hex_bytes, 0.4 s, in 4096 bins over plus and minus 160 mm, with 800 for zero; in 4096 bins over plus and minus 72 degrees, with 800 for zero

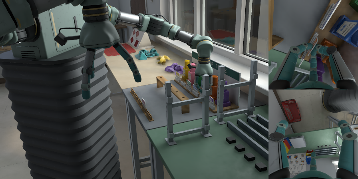R -94 220 625, 0 100 0, 43 0 90, 142, tips 0 -82 147, 71 41 147, -71 41 147. L 316 556 1300, -2 100 0, 31 1 95, 0, tips 0 7 146, 9 -5 146, -6 -2 146. Base. Camera 620, -3 37 93, 100 9 0

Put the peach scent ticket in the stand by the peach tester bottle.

8008008008008008000008008008008008008008008008007FA804850800800800FFF800800800800800800800800800800800800
